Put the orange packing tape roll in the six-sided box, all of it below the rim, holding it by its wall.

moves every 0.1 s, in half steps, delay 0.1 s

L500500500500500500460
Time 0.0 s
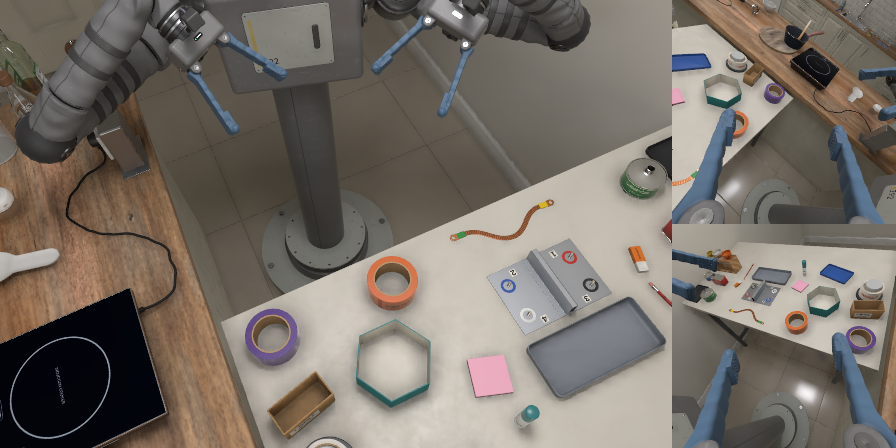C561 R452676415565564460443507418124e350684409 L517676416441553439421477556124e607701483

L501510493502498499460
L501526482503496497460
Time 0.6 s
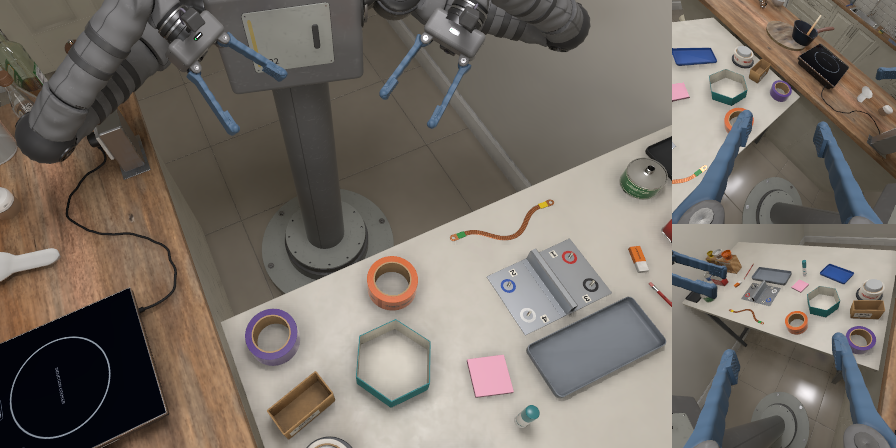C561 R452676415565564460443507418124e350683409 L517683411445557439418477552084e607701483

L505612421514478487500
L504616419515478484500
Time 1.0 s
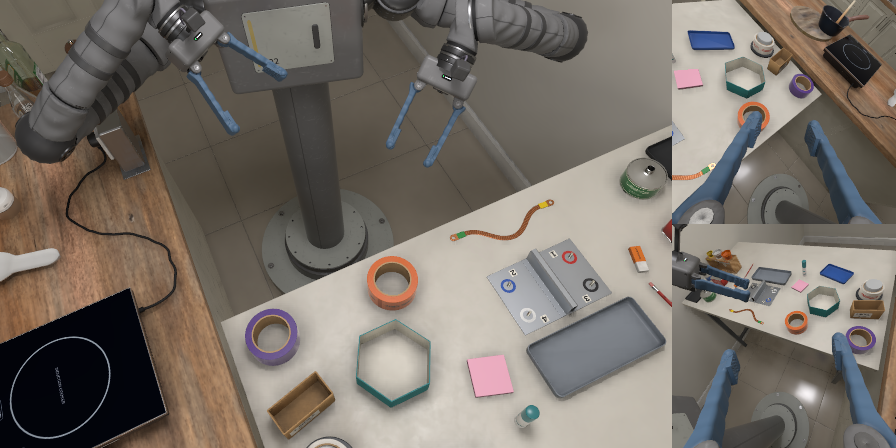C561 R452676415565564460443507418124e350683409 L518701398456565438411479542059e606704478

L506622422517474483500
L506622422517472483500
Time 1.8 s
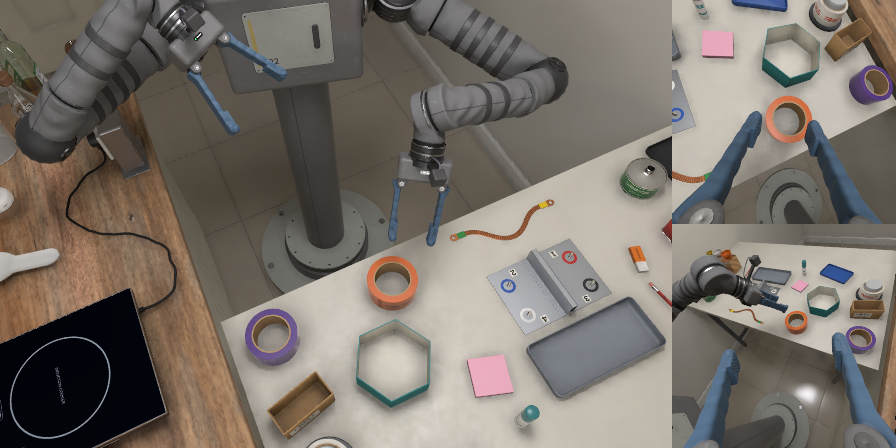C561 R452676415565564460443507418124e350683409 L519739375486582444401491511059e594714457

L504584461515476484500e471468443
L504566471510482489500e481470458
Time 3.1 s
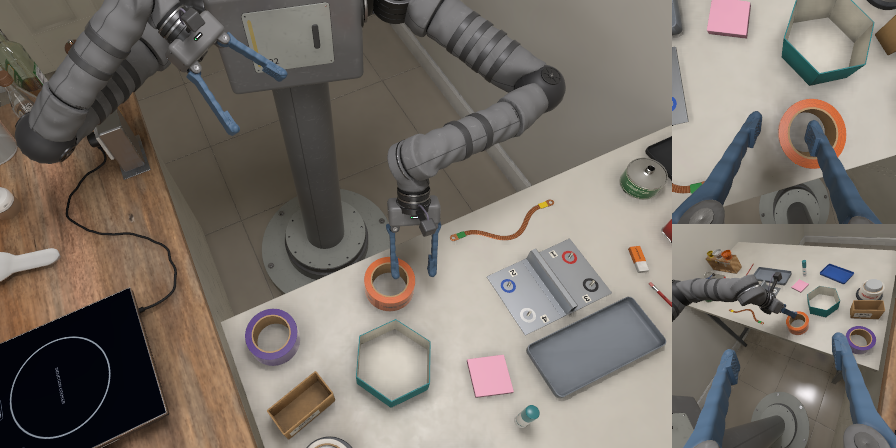C561 R452676415565564460443507418124e350684409 L521759368501588452400500497059e589709446

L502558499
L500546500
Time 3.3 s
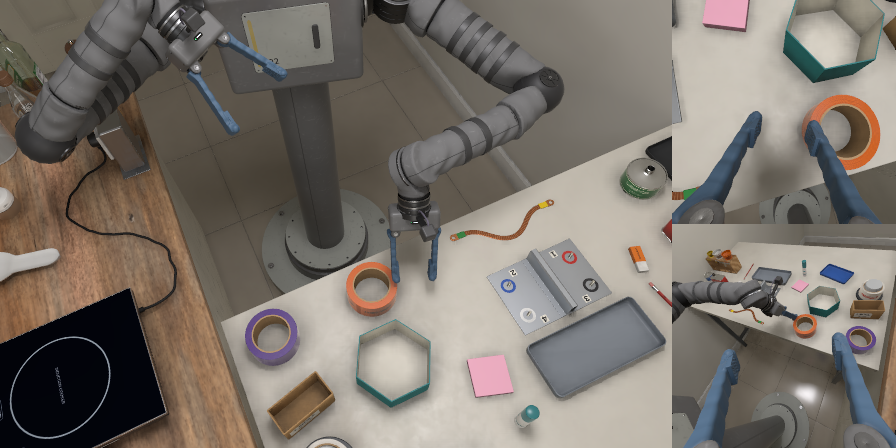C561 R452676415565564460443507418124e350684409 L522764368502588452400500497059e589710447

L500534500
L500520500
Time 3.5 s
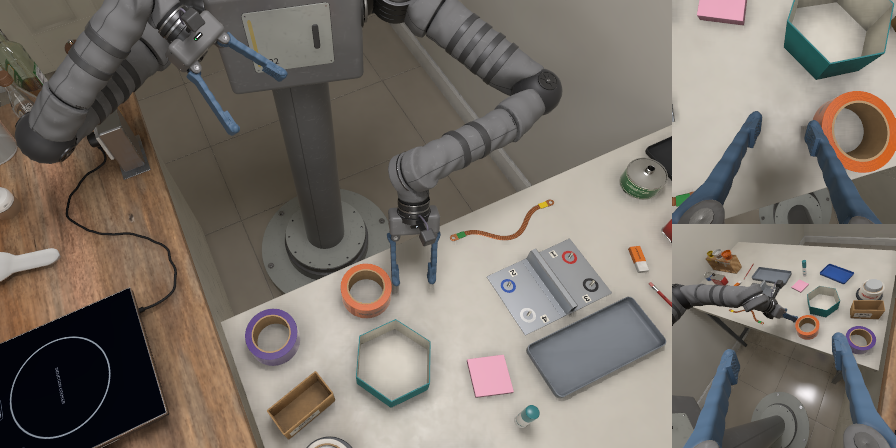C561 R452676415565564460443507418124e350684409 L522768368501588452400500497059e588712448

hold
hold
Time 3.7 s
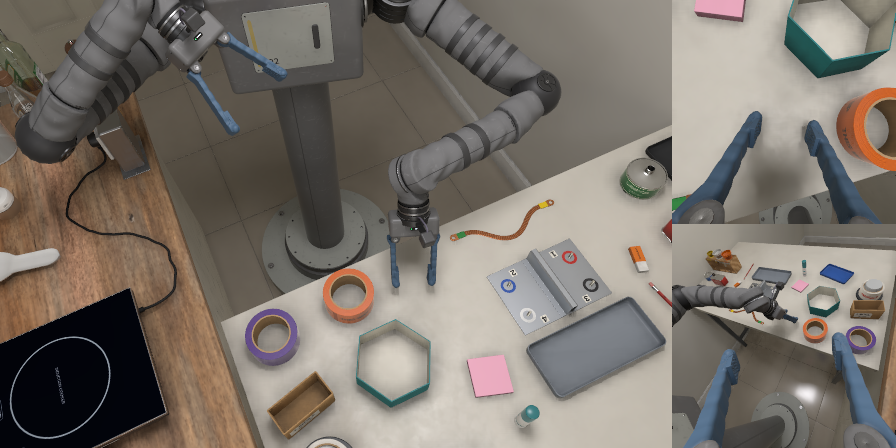C561 R452676415565564460443507418124e350684409 L522769368501587452400500497059e588713448

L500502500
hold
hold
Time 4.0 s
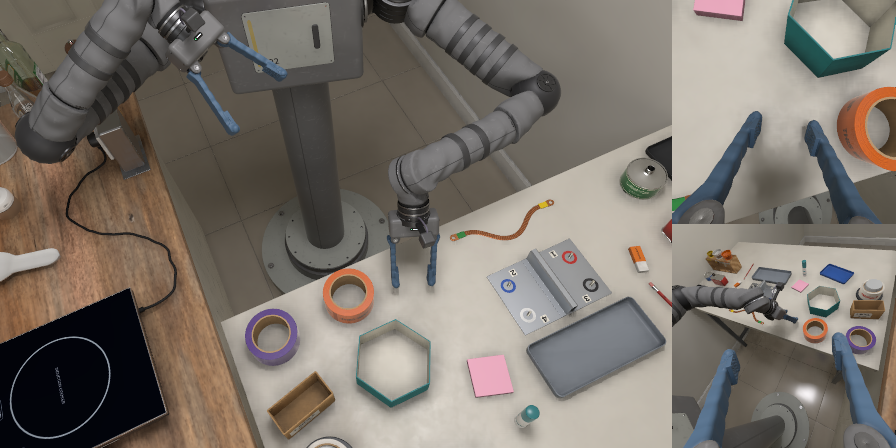C561 R452676415565564460443507418124e350684409 L522769368501587452400500497059e588714448

L500474500
L500450500
L500430500
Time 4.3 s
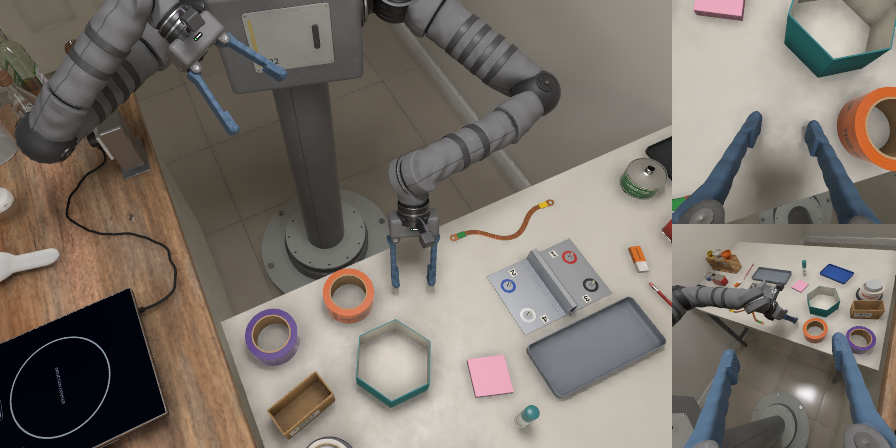C561 R452676415565564460443507418124e350684409 L522769368501588452400500497059e588713448

L500430500
L500448500
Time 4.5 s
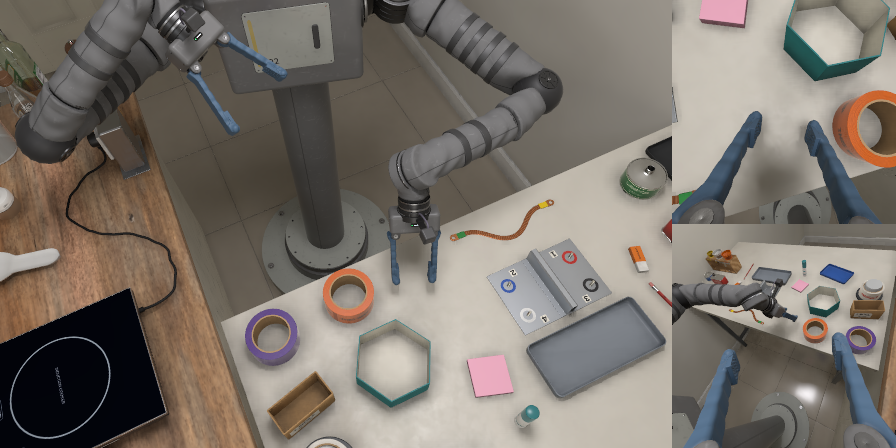C561 R452676415565564460443507418124e350684409 L522764368501587451400500497059e589711447

hold
hold
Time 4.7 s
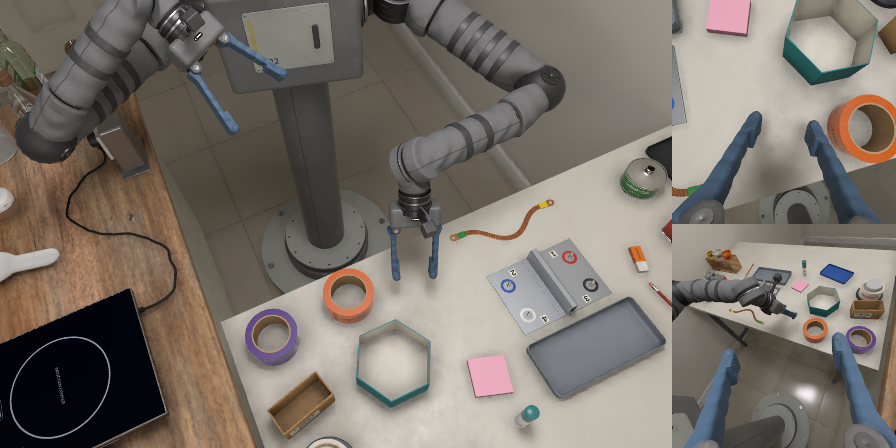C561 R452676415565564460443507418124e350684409 L522759368501587451400500497059e589708447

L500496500
hold
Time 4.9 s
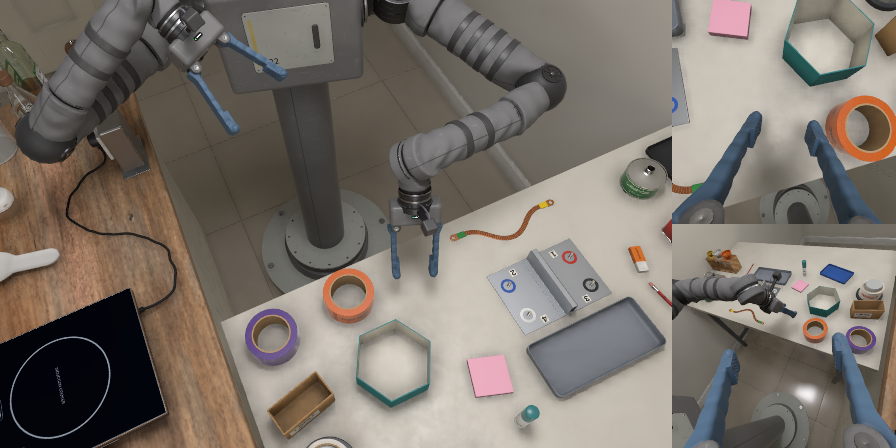C561 R452676415565564460443507418124e350684409 L522757368501587451400500497059e589708447

hold
L485500496
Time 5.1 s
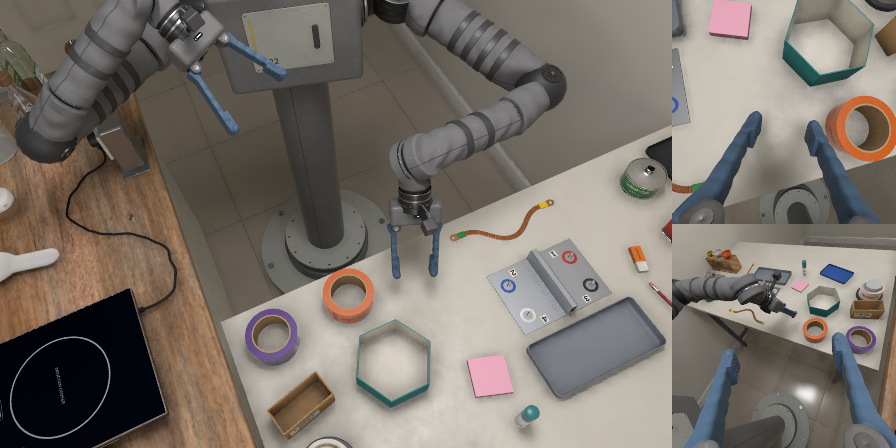C561 R452676415565564460443507418124e350684409 L522757368501587452400500497059e589708447

L470500492e481490474
L449500486e468482455
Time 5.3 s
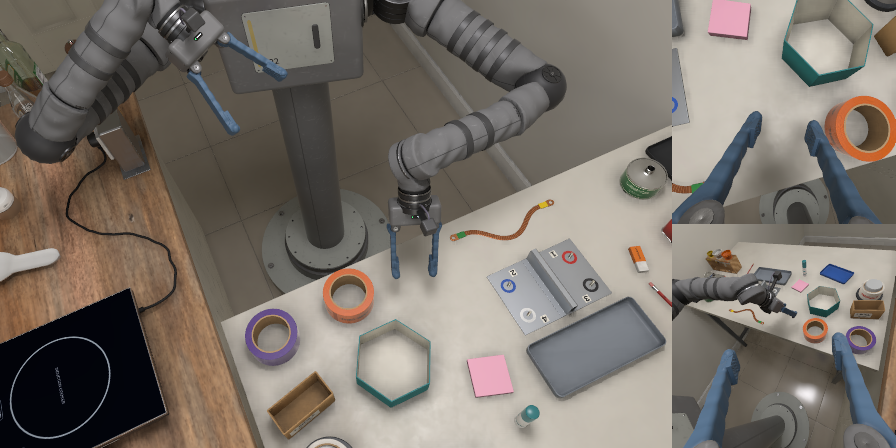C561 R452676415565564460443507418124e350684409 L521757367501587452400500497059e589708446

L434500482e459472444
L425500480e453464438
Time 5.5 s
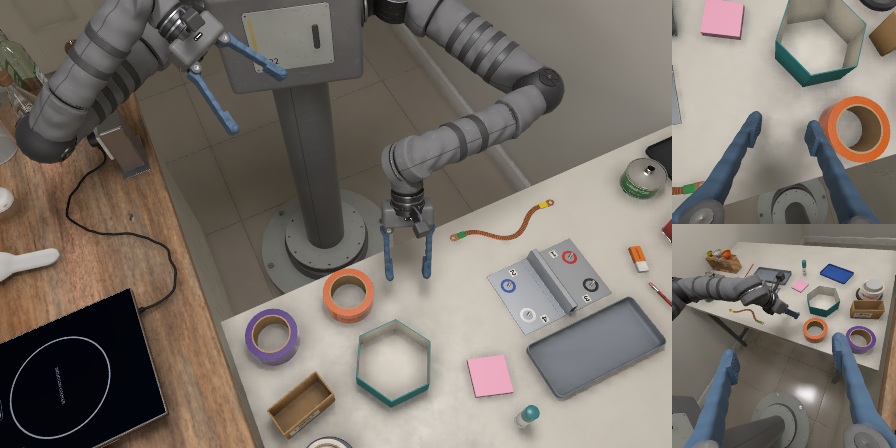C561 R452676415565564460443507418124e350683409 L517757366501587452400500497059e587707443

L422502479e448458436
L422506479e445462438
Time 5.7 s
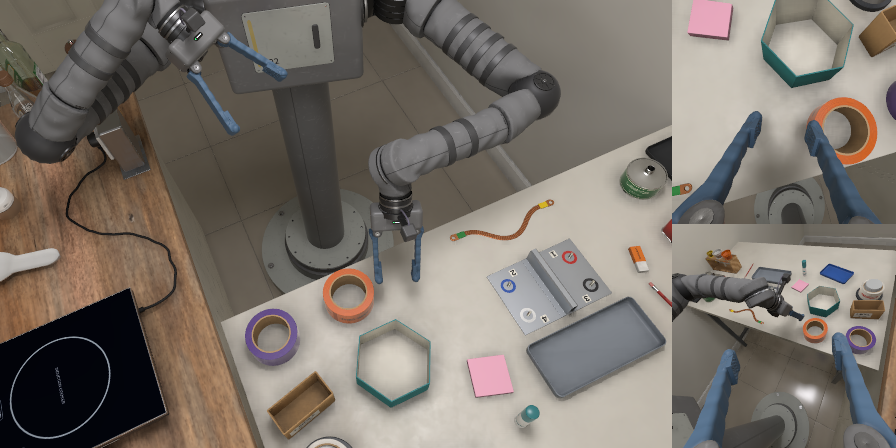C561 R452676415565564460443507418124e350683409 L511757365501587452400500497059e583704439

L425512480e443466443
L439526482e451482457
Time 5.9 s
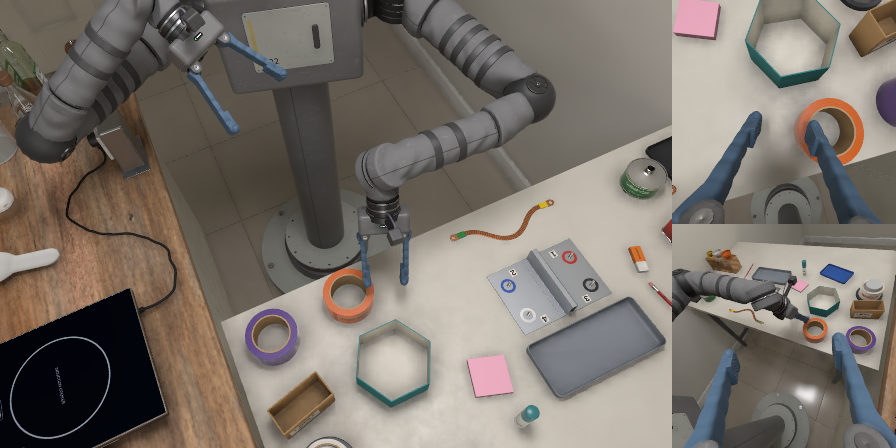C561 R452676415565564460443507418124e350683409 L505758363502587452400500497059e579701434

L456540490e463492469
L475550494498500501500e476500482
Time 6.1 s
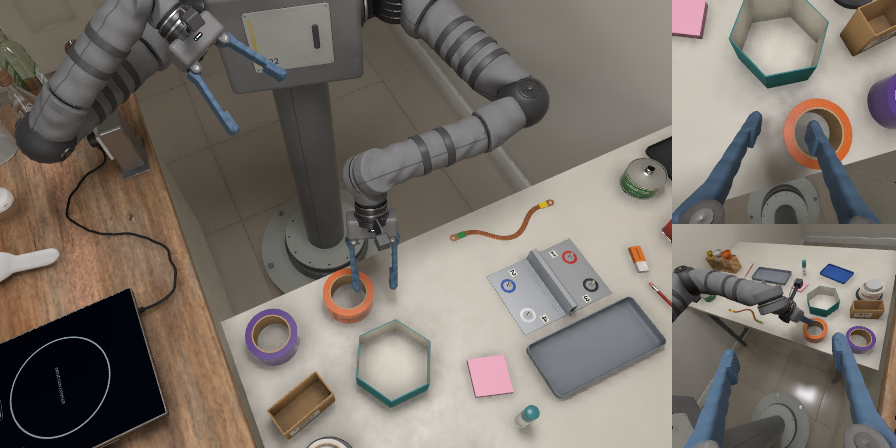C561 R452676415565564460443507418124e350683409 L500760362502588452400500497059e575699429

L488550497e488506492
L497542497
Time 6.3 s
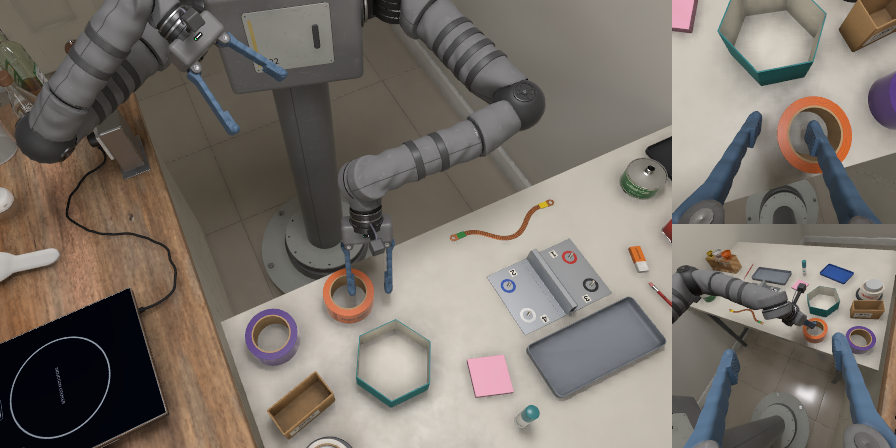C561 R452676415565564460443507418124e350683409 L498764361502587451400500497059e572699428

L500534500
L500522500500500500500
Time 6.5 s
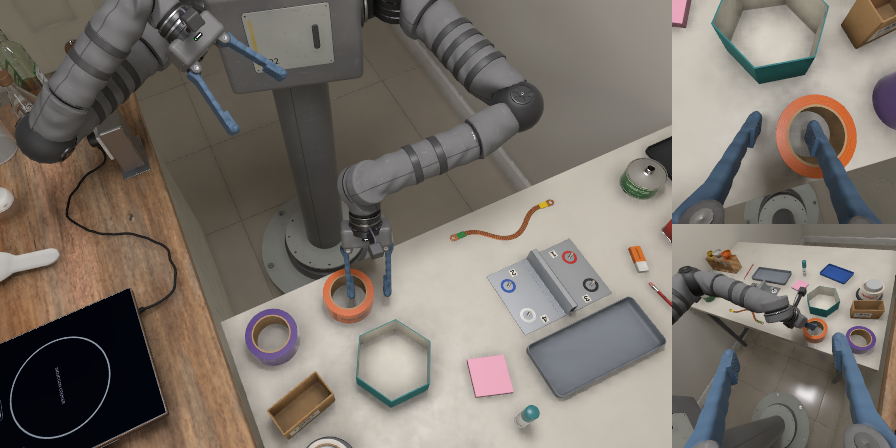C561 R452676415565564460443507418124e350683409 L498767361502587451400500497059e572699427

hold
hold
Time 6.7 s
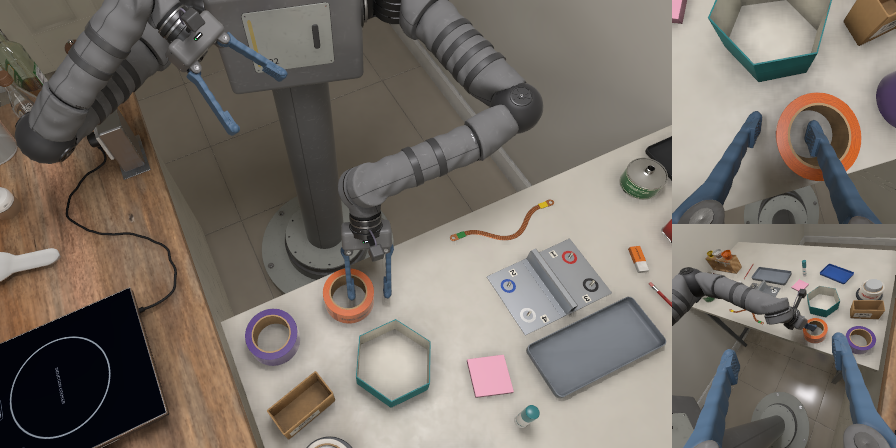C561 R452676415565564460443507418124e350683409 L498769361502587451400500497059e572700427

hold
hold
L501500502500500500460
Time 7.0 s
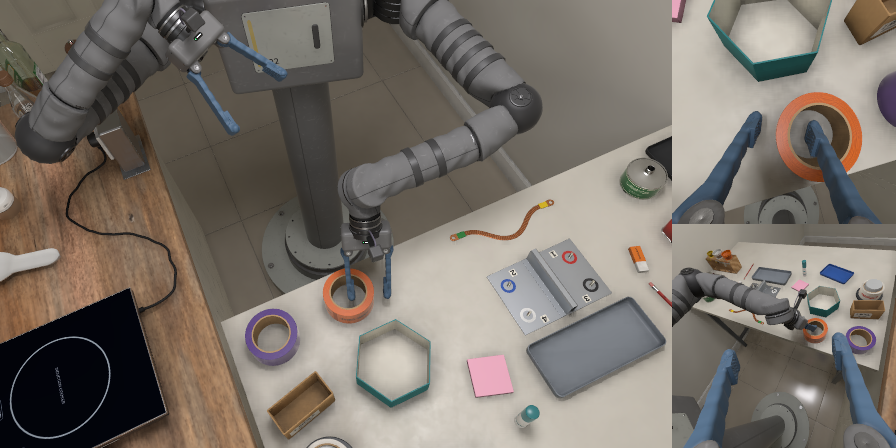C561 R452676415565564460443507418124e350684409 L497769361502587451400500497059e571701427

L500500500500500500460
L500500500500500500460
L500500500
hold
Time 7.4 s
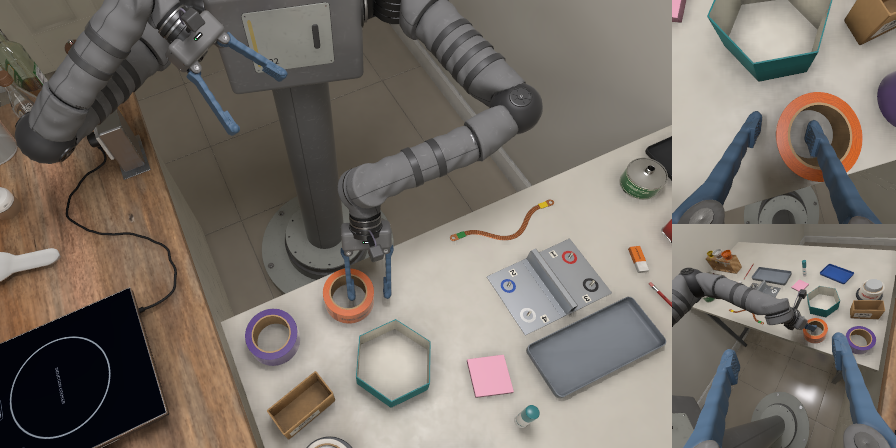C561 R452676415565564460443507418124e350684409 L498769361502587451400500497054e572701427

L500500500500500500460
L500500500500500500480
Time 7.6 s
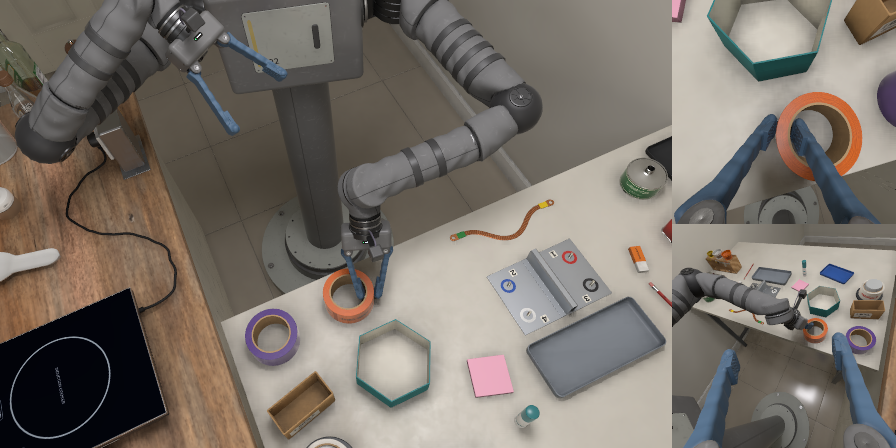C561 R452676415565564460443507418124e350684409 L498769361502587451400500497017e571701427

hold
L500498500
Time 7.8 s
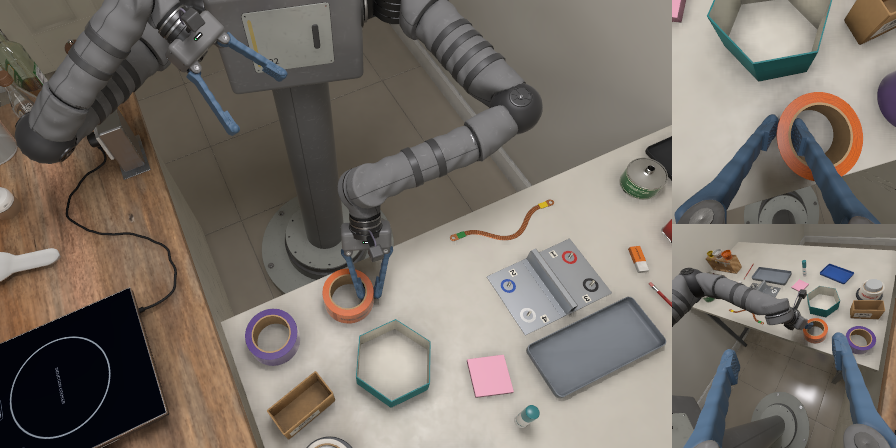C561 R452676415565564460443507418124e350684409 L498769361502587451400500497017e571701427

L500484500
L500466500
L500438500
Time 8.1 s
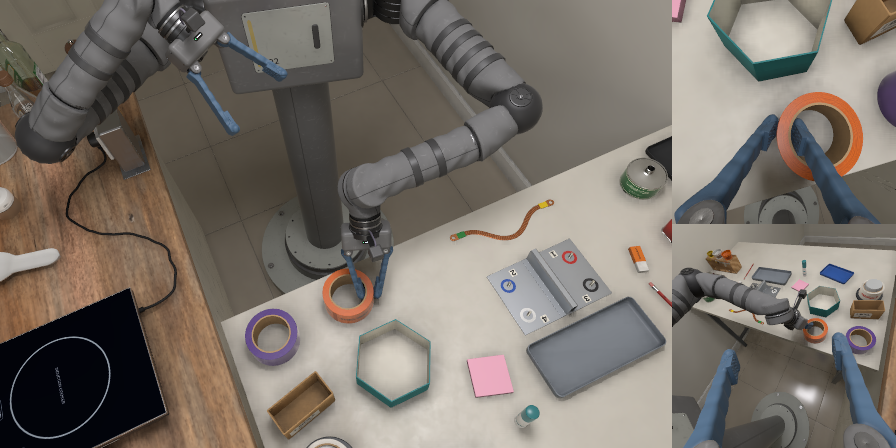C561 R452676415565564460443507418124e350684409 L498769361502587451400500497017e571700427

L501414497
L506394489
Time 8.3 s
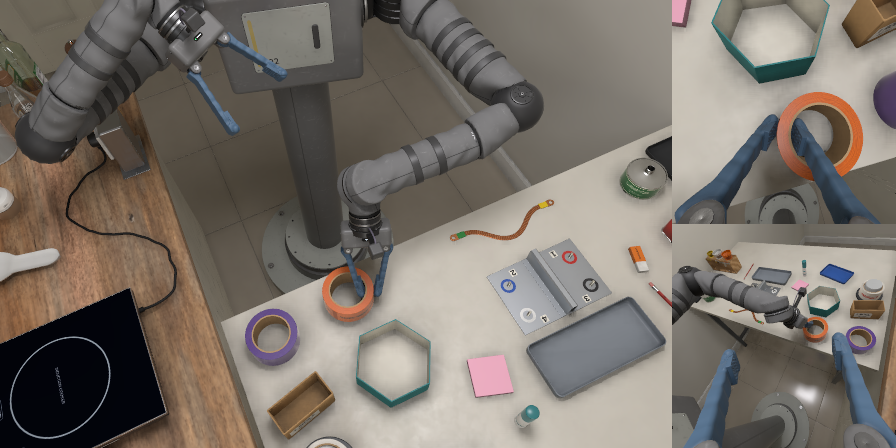C561 R452676415565564460443507418124e350684409 L498766361502587451400500497017e572698427

L514388474
L527400448
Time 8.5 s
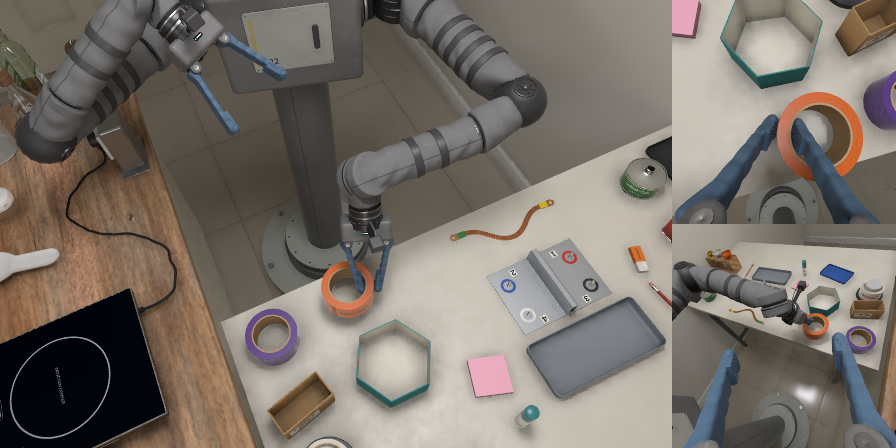C561 R452676415565564460443507418124e350684409 L498758361502587451400500497017e572694427

L541422422500498500500
L552450403
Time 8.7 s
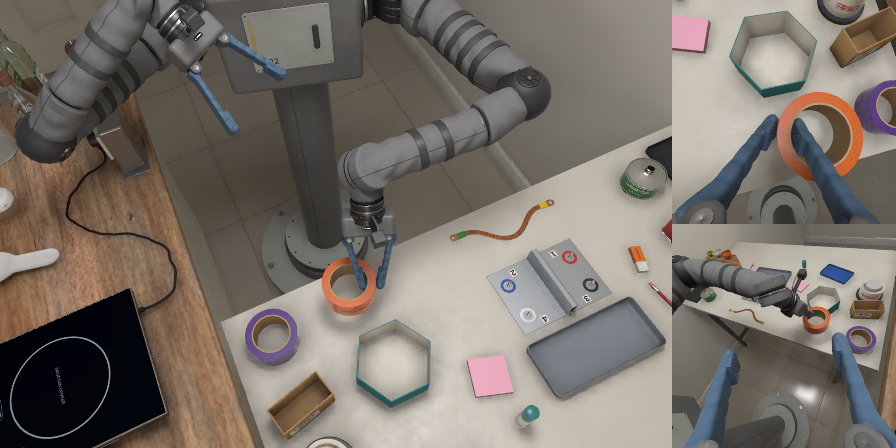C561 R452676415565564460443507418124e350684409 L499749358502587451400500497017e573689427

L558472392
L560490388498498501500
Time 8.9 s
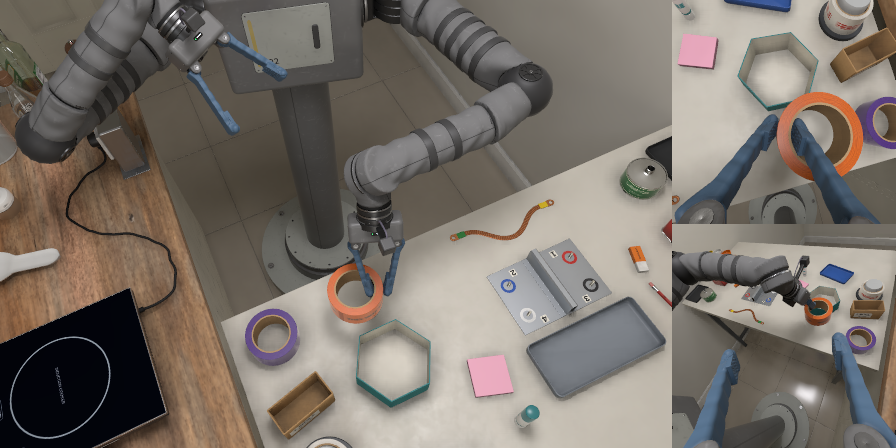C561 R452676415565564460443507418124e350683409 L503745350502588452400501496017e572687426

L559500389
L553512400
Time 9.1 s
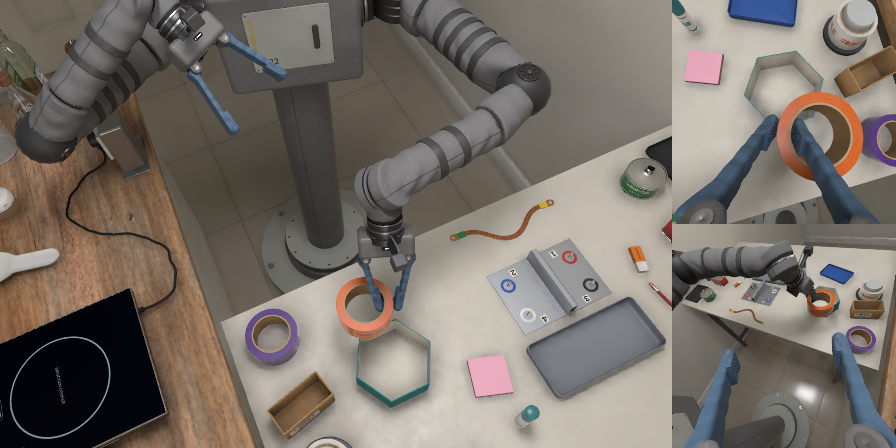C561 R452676415565564460443507418124e350683409 L508743342502588452400501496017e571687425

L544520415
L533528438
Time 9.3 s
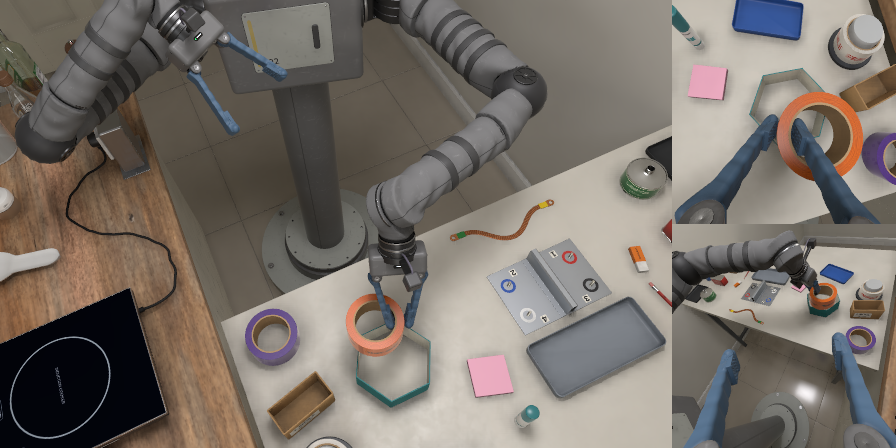C561 R452676415565564460443507418124e350683409 L512744333502588452400500496017e569688424

L523532459
L512526479
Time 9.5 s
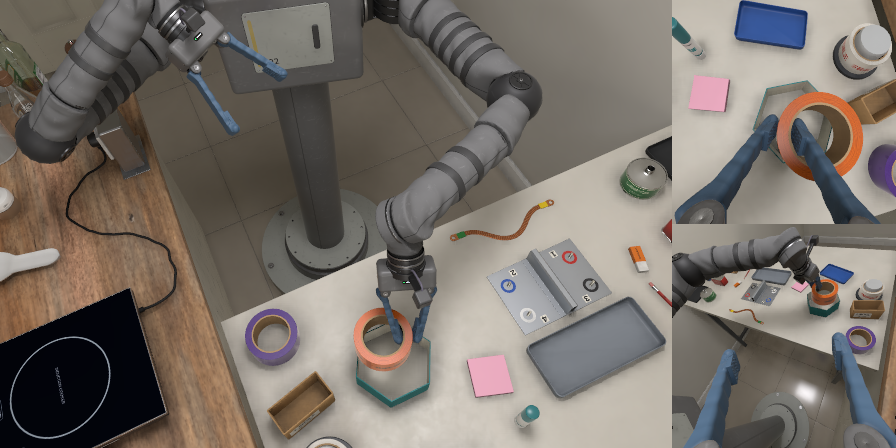C561 R452676414565564460443507418124e350683409 L515746328502588452400500496017e567689423

L507516490
hold
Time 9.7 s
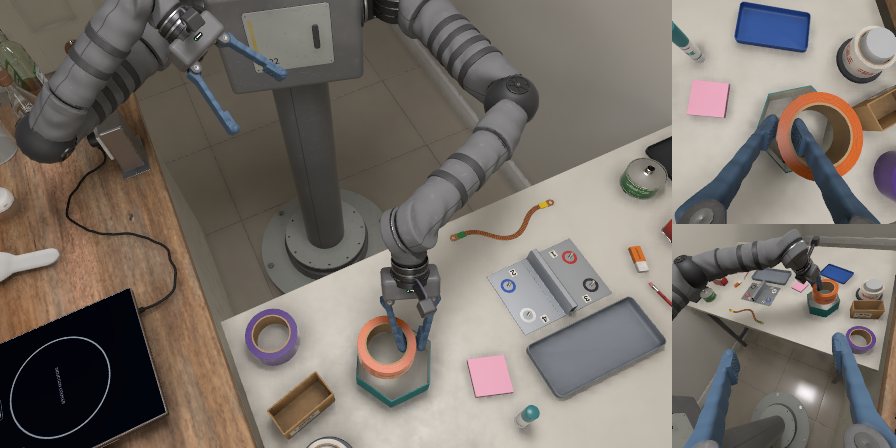C561 R452676415565564460443507418124e350683409 L516749325503587451400500496017e566691423

hold
hold
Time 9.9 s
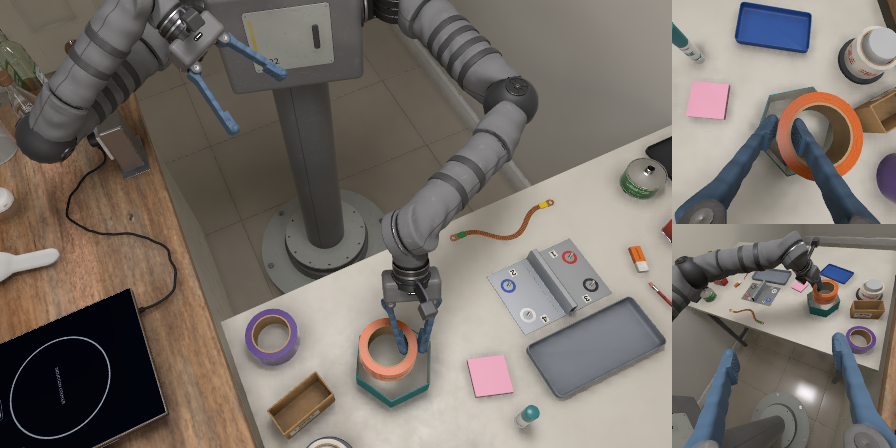C561 R452676415565564460443507418124e350683409 L517749325503587451400501496017e566691423

L501510493501500502500
L500522485
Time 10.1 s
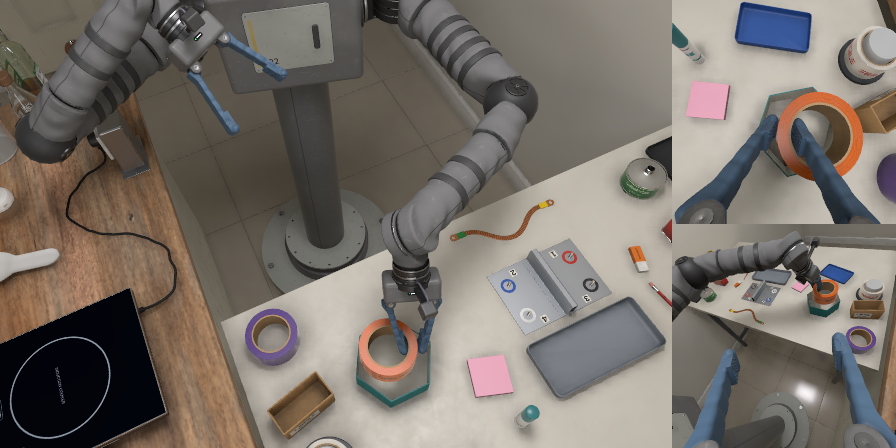C561 R452676415565564460443507418124e350684409 L517749325503587451400501496017e566691423

L501542484
L500558487
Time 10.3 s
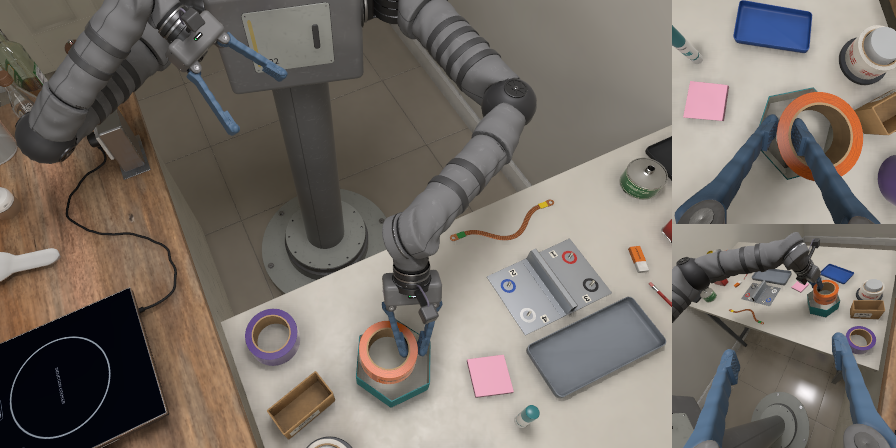C561 R452676415565564460443507418124e350684409 L517751323502587451400500496017e566692422

L501568493
L501570497
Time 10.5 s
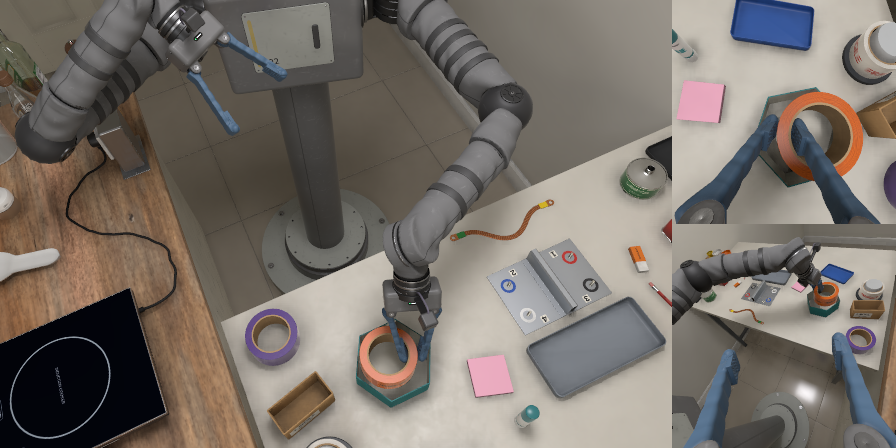C561 R452676415565564460443507418124e350683409 L517756322502587452400500495017e564694422

L500564500
L500552500
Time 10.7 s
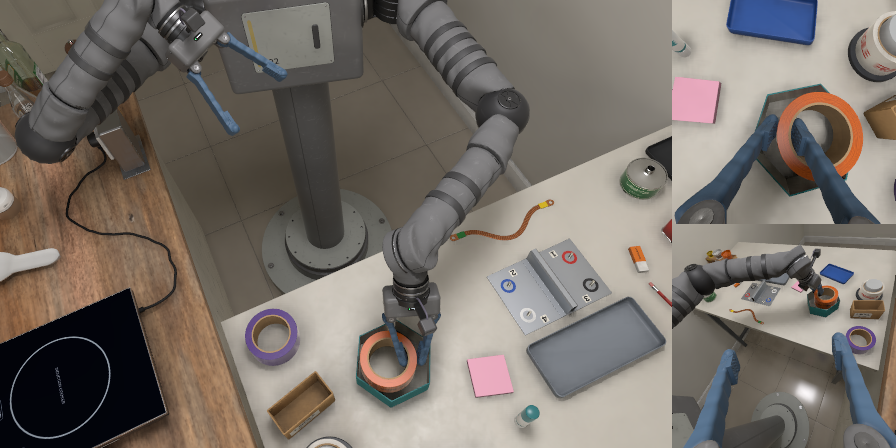C561 R452676414565564460443507418124e350683409 L517761322502587452400500496017e564697422

L500540500
L500526500
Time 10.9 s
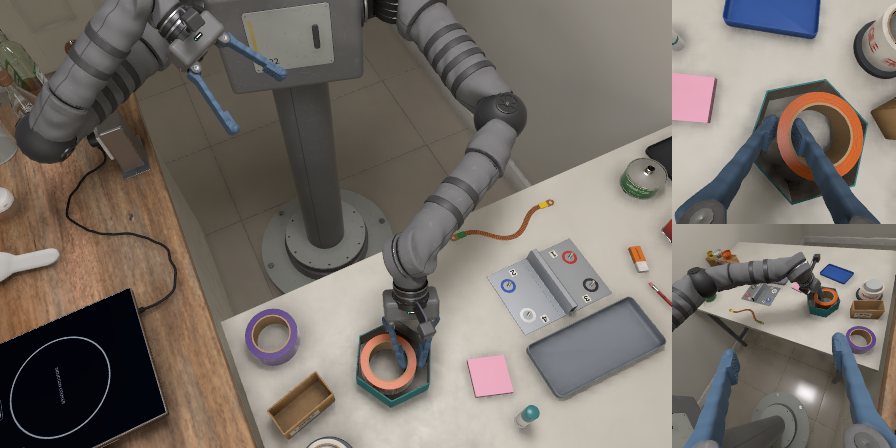C561 R452676415565564460443507418124e350683409 L517766322502587451400500495017e563700422

L498516501
hold
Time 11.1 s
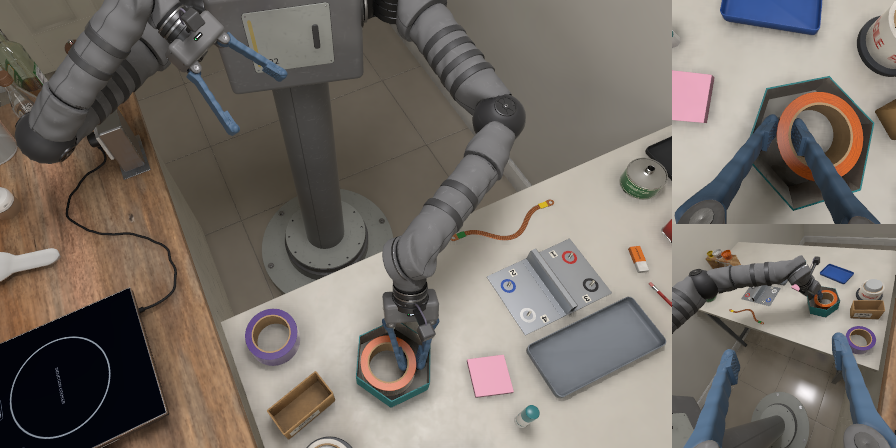C561 R452676415565564460443507418124e350683409 L517768322502587451400500496017e563702422

hold
hold
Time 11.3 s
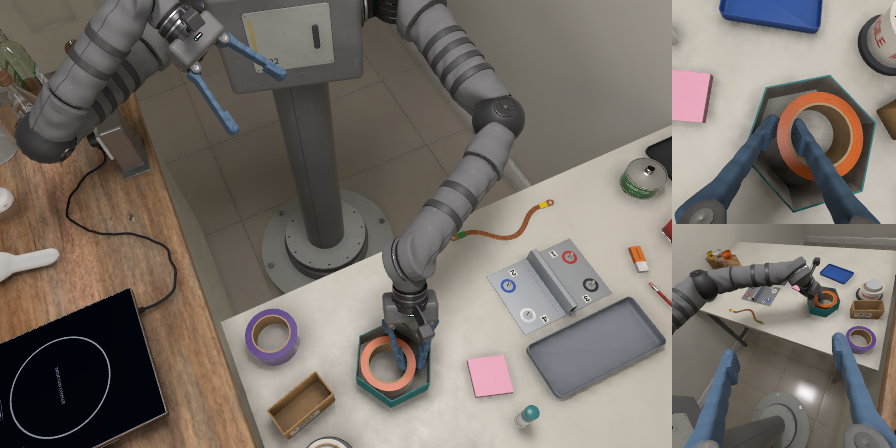C561 R452676415565564460443507418124e350683409 L517769322502587451400500496017e563702422

hold
L500500500500500500510
L500500500500500500509
hold
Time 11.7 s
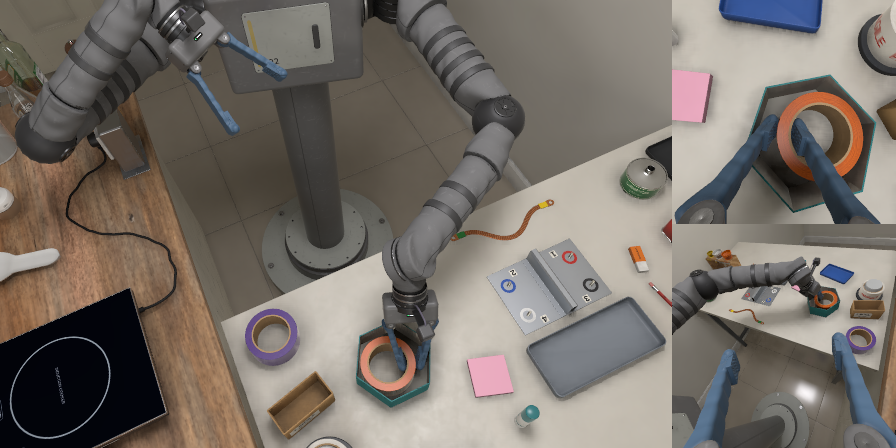C561 R452676415565564460443507418124e350684409 L517769322502587451400500496017e563702422

hold
L501492502
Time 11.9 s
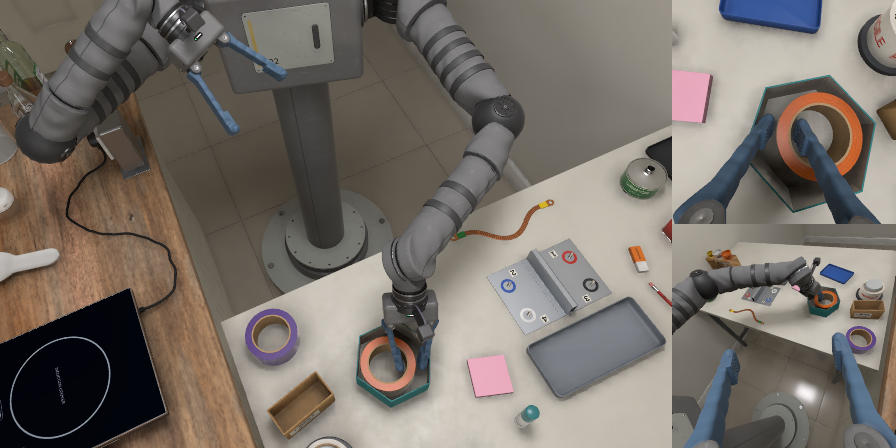C561 R452676415565564460443507418124e350684409 L517769322502587451400500496027e563702422

L501478502
L500456500
